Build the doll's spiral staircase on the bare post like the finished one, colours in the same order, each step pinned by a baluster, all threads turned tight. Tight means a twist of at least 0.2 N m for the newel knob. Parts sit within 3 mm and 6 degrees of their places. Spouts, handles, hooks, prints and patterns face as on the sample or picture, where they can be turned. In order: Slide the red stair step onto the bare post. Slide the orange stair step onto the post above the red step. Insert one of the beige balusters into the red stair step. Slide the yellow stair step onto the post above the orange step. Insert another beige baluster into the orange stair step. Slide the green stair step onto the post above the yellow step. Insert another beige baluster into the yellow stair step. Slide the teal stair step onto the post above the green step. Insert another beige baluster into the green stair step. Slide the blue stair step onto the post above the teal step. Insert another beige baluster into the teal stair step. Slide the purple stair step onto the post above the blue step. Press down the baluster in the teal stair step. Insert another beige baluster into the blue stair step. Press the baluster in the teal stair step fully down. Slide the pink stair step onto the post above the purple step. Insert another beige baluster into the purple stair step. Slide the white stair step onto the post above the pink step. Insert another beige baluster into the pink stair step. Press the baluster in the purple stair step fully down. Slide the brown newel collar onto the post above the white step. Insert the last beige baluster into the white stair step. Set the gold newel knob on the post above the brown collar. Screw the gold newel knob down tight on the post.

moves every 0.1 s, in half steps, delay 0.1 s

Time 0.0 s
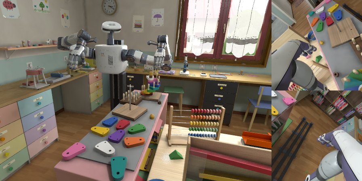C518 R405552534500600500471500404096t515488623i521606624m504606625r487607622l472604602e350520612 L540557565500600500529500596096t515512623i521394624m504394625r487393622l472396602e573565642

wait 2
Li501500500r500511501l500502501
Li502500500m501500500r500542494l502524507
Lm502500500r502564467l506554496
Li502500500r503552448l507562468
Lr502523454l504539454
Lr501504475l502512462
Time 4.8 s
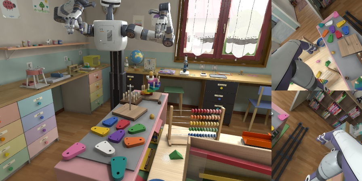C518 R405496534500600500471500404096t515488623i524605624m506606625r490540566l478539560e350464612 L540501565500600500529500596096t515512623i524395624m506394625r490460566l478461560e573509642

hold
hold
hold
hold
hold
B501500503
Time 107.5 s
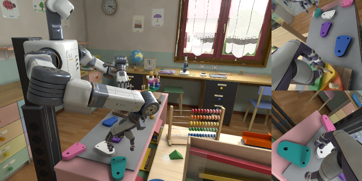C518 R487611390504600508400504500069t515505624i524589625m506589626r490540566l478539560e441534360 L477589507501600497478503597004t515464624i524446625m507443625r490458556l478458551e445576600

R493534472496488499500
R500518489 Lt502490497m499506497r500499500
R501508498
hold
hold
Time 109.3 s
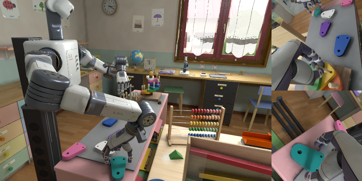C518 R486619386504600506400504495069t515505624i524589625m506589626r490540566l478539560e442538361 L477591507500600499478501597005t516464624i524446626m506444625r490457556l478458551e446577600

R500522500 L501518498
R500510500 L500520500
L499522502t500493498m500503499
L499520502t499491498
L500514500t499490497i499504499m500504499l501500500
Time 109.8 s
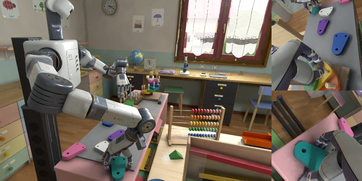C518 R486624386504600506400504495069t515505624i524589625m506589626r490540566l478539560e442539361 L477595507499600500478500598004t517464624i524447625m506444625r490457556l478458551e444578600

L500508500m500505498
Lt499490497m500507498
Li499504498m500507497
hold
hold
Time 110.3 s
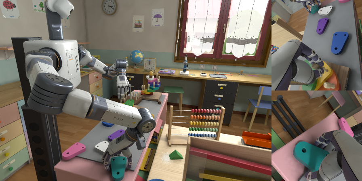C518 R486624386504600506400504495069t515505624i524589625m506589626r490540566l478539560e442539361 L477596506499600500478500597003t516463624i524447625m506443625r490457556l478458551e444578600

Rt500505500i500494500m500495499 L500504500500502500500t499495499i499502500m500504499
R500500500500502500500 Lt500499500i500500501m500500501
Rt500505500i500494500m501495500 Lt500502500i500498500m500498500
Rt500505500i500495500m501495500 L500498500t500504500i500496500m500496500
R500500500500502500500t500505500i500494500m500495500 L500478500t500508499i501489499m500492499r500501502l500501501
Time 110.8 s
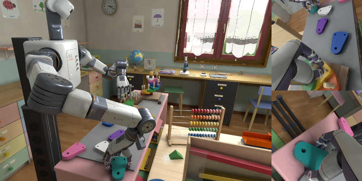C518 R486624386504600506400504496057t515510624i524582625m507583625r490540566l478539560e442539361 L477596506499600500479500598007t516465624i524446625m506441626r490457556l478458551e444578600

Rm500495500 L500456500t499508500i500488500m500492500r500500504l500500503
Rt499500500i499500500m499500500 L502446494t499504500i500492500m500496500r500502506l500501504
Rt500508500i499498500m500497500r500501499l500500499 L503450486r500501503l500501503
R500496500t501517498i499494499m500494498r500500497l501500497 L506472477m500501500r500500502l501503504
R500490500t502522497i499490499m500490498 L508500473501500498500r500502503l501502503
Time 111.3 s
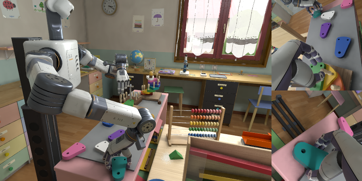C518 R486623386504600506400504497053t515512625i523579625m506582625r490540565l478539559e442539361 L477586504499600500479500598022t515472624i524435625m506434625r490459561l478460556e451575596

R501476503500502500500t501520497r500500497e499484497 L507520481l501501503
R501462509500504500500t501521497i499488499m500488498r500500497l501500497 L502528494r500501503
R501446526500512500500r500500497 L496534505l500500501
R503436544501522503500r500500497 L495540509r500499502l500500501
R509430565501540504500i500489499r500500497l500500498 L497538503t499502501
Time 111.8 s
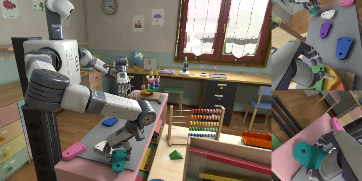C518 R486613391505600506400504505052t515513624i523578625m507581625r490540561l479539555e441535360 L477592502500600500479500598019t516469624i524435625m506435625r490460565l479461559e449578596

R511430581502554505500 L500528500t499503501
R511432593502568505500r500501497l500500498e504484501 L504524499t498505502
R511436600502578505500e499478497 L505524504
R511440606502584505500 L502522505t498505502
R512444608504584506500r500501499l500501499 L500526506t497507502
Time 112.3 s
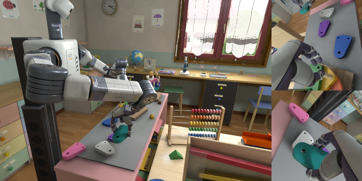C518 R488596414504600504421500561052t515513625i524578626m507581625r490540557l479539552e441531360 L478594502501600500479500598017t516467623i524435625m506435625r490459566l479461559e448578596

R517448608504584506500 L501522504t497509502
R517452608502584507500e494482498 L501516503t497511502
R515454612502584505500r499501499l500501499e498478499 L501500503t497512502
R514454615502584505500e505474504 L500484506t497512502
R515456614503582503500e515464512 L498476512t498510502
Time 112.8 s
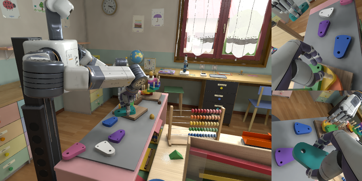C518 R491583442501600503482497598052t515513625i524578626m507581625r490542556l478541551e441526360 L478593502500600500479500598026t513476625i524435625m506435625r490459566l479461559e448578596

R511460610501580503500m499489498r500502499l500501500e526446522 L489474517t501498500
R511464600501572503500e535434534 L482480532t502494499
R509470588501564503500e538432541 L475490546
R508474584502560501500e541430551 L471498558
R507476581500558500500 L471504568
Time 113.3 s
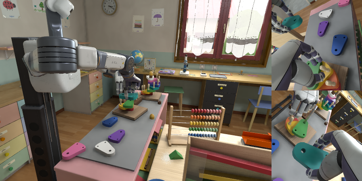C518 R493575466500600503542497591052t515513624i524578626m506581625r490543555l478542551e450510370 L473589511500600500479500598022t515472625i524435625m506435625r490459566l479461559e442573605

R506478579499556502500e552456568 L475510576
R508478579499556504500e560486570 L479514582
R512478591501560503500 L493518595
R512478602501562503500 L511524610
R510480603499554502500 L533530616
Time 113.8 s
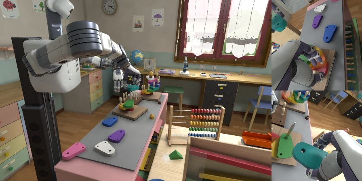C518 R495569488499600502581499559052t515513624i524578626m506581625r490543555l478542551e466502392 L469593534500600500479500598022t515472625i524435625m506435625r490459566l479461559e419557623

R509486593499542502500 L544532607
R507496568500526500500 L544530584
R506504543e516494557 L535524555
R503506522e507496532 L521516529
R501506509 L509510512
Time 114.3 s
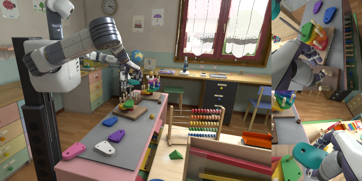C518 R497568505499600502591500541052t515513625i524578626m506581625r490543555l478542551e473499412 L478599553500600499479501598022t515472625i524435625m506435625r490459566l479461559e412547627

hold
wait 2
L500500500
R500500500 L500500500500498500500
R498500499
R498500499500502500500
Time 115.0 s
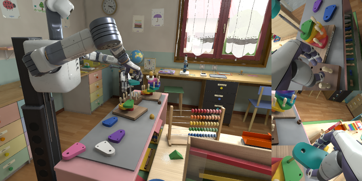C518 R497569505499600502591500541052t515513625i524578626m506581625r490543555l478542551e473499412 L479600554500600500478500598022t515472625i524435625m506435625r490459566l479461559e412547627

hold
R500500500
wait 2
R501504498502498501500 L498506499
R501508498504496501500 L498514499
R501514498504496501500 L498528499
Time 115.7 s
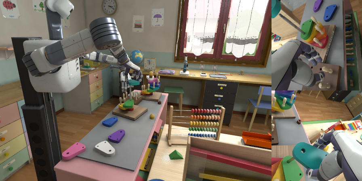C518 R496569505499600503591500541052t515513625i524578626m506581625r490543555l478542551e473500411 L478601554500600500478500598022t515472625i524435625m506435625r490459566l479461559e412547627

R501520498504498501500 L500540500
R500528500 L500536500
R500530500 L500522500
R500524500
R500514500 L500502500
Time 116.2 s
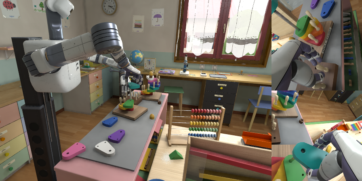C518 R497575505498600505590500543052t515513625i524578626m506581625r490543555l478542551e474505411 L478608554500600500478500598022t515472625i524435625m506435625r490459566l479461559e412550627

R500506500
hold
hold
hold
R500504500
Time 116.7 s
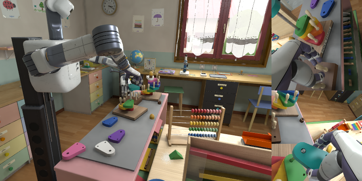C518 R497577505498600505590500543052t515513625i524578626m506581625r490543555l478542551e475505411 L478608554500600500478500598022t515472625i524435625m506435625r490459566l479461559e412550627

R500512500
R500530500
R500548500e509524505
R500562500e511532510
R500568500e512540508
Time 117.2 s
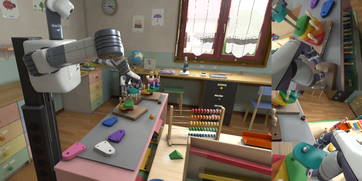C518 R497586505498600505590500543052t515513624i524578626m506581625r490543555l478542551e476510412 L478608554500600500478500598022t515472625i524435625m506435625r490459566l479461559e412550627

R500564500e511542510
R500556500
R500542500
R500534500
R500522500
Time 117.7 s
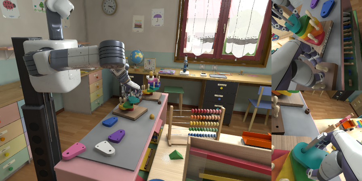C518 R497599505498600505590500543052t515513624i524578626m506581625r490543555l478542551e479520414 L478608554500600500478500598022t515472625i524435625m506435625r490459566l479461559e412550627

R500514500
hold
hold
hold
Rt502517498i498491499m500491499 L500502500500502500500t500495500i500505500m500505500
Rt501507500i499497500m500497500
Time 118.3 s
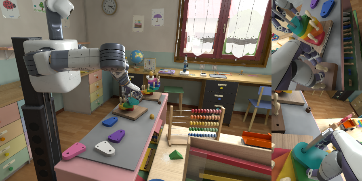C518 R497601505498600505590500543052t515513624i524578626m506581626r490543555l478542551e479521414 L478608554500600500478500598022t515472625i524435625m506435625r490459566l479461559e412551627

Rt500499500i500501500m500501500 L500500500t500495500i500505500m500505500
Rt500497500i501503500m500503500 Lt500495500i499505500m500506500
R500496500t500496500i501505500m500505500 L500500500500502500500t500495500i500505500m500505500
R499488497t500493500i500509500m500508500r500499502l500500502 L500498500t500495500i500506500m500506500
R494472494t500496500i500507500m500504500r500498506l501498505 L500494500t500499499i500501499m500501499
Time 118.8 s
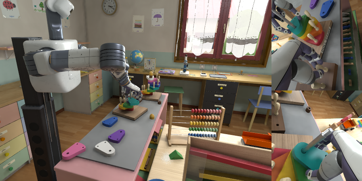C518 R497600505498600505590500543060t515509625i524582626m507585626r490543556l478542551e479520414 L478608554500600500479500598007t515465625i524442626m506443626r490459566l479461559e412551627

R487458489m500501499r500498504l501497505e491464488 L500488500t501494498i499502499m500502499r500500499
R470458477500502500500r500498507l501498505 L500472500t501489496i498504498m500503497r500500497l500500498
R453466460499506502500i499500500l500500503 L500452500t501487496i498506498m500505498l501500497
R433486444497528501500r500499505l500500502 L500420489t501489497r500500497
R422506434495552502500r500500502l500500502e501502498 L502396475i499507498r500500497l501499497
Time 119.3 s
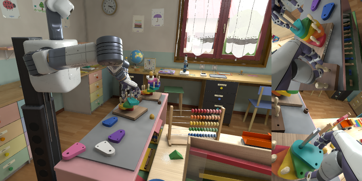C518 R489591498498600505592500539067t515505625i524588626m507587625r490540564l478540558e476514407 L478601554500600500479500598005t515463624i524443626m507444625r490460564l479461557e412548627

R410532425495576502500e513526528 L505394457
R410554425493590502500e525552556 L508412437r500500497l500500498
R420572433494592500500e526584569 L508434412r500500497l500500498
R436584447494584500500e519604564 L512452390497498501500
R458584464494566500500e510598550 L513474369r499499497l500499498
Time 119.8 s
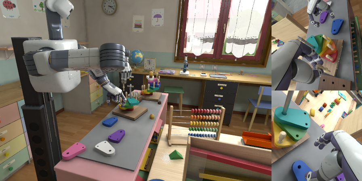C518 R469603480500600502596501471067t515505625i523588626m507587625r490540566l478539559e480529419 L480578538500600500479500598005t515463624i524443626m507444625r491460559l479460554e431559618

R476574479496544501500e500578534 L515492359
R490550492498524499500e500546519 L511514362498500499500
R497528497e497526508 L511528374t502489496r500499498l500499499
Re499506502 L506538407
L505540438
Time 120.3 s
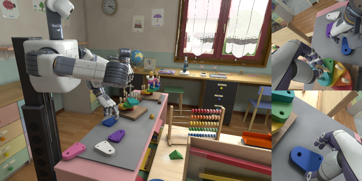C518 R464616476500600500584500446067t515505625i523588626m507587625r490540566l478539559e480541423 L484580504500600499479501598004t515463624i524443626m507444625r490458557l478459552e455571595

L503532469
R499500502 L501518490
L500508500
hold
hold
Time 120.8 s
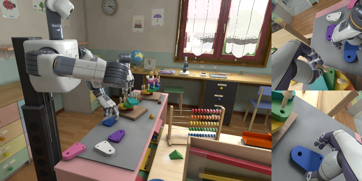C518 R464616476500600500584500446067t515505625i523588626m507587625r490540566l478539559e480540423 L484585498500600498479502598004t515463624i524443626m507444625r490458556l478459551e456574592

hold
R500504500 L500502500
R500512500 L502504501
R498526499 L502506501496500501500
R498534499 L504508501493500502500
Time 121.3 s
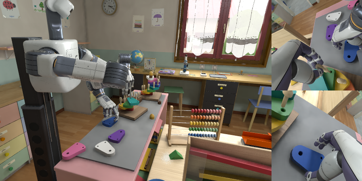C518 R464619476500600500584500446067t515505625i523588626m507587625r490540566l478539559e480542424 L484586498500600497479503598004t515463624i524443626m507444625r490458556l478459551e455574592

R500530500 L502510501
R500520500 L502512501497500501500
L500514500
R500502500 L500516500
L500518500
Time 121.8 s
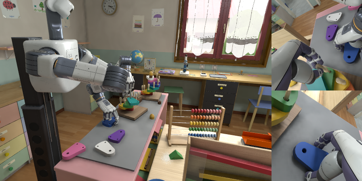C518 R464623476500600500584500446067t515505625i523588626m507587625r490540566l478539559e480545424 L485589498499600494479505598004t515463624i524443626m507444625r490458556l478459551e453576593

L500520500
L500520500
L500518500t502491497i498508497r500499500l500499499
hold
hold
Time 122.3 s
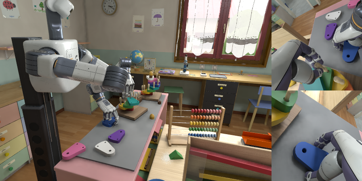C518 R464623476500600500584500446067t515505625i523588626m507587625r490540566l478539559e480545424 L484592498499600494479505598003t515463624i524442626m506446624r490457556l478458551e451577594

hold
L501502503
L501500503
L499500502
L497500503m500501499
L495502502
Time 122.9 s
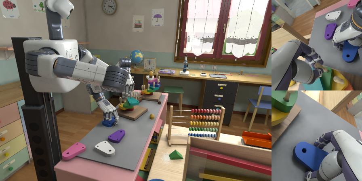C518 R464623476500600500584500446067t515505625i523588626m507587625r490540566l478539559e480545424 L484592499499600494478505598003t515463624i524442626m506446624r490457556l478458551e451577594

L495500502
L497500503
hold
hold
hold
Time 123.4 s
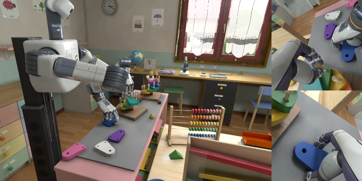C518 R464623476500600500584500446067t515505625i523588626m507587625r490540566l478539559e480545424 L484592499499600494478505598004t515463624i524442626m506446624r490457556l478458551e451577594

Rt500504500i500497500m500495501 Lt501495499i499505498m500501500
Rm500495501 L500500500500498500500t500499500i500501500m500501500
R499500502500498500500t500504500m500495500 Lt500502500i500498500m500498500
Rt500504500i500497500m500494500 L500498500t500504500i500496500m500495500
Rt500504500i500497500m500494500 L500484500t500508500i500492499m500490500r500501502l500501501
R500500500500498500500i500497500m500498500 L501466498i500493499m500489500r500503503l501503503
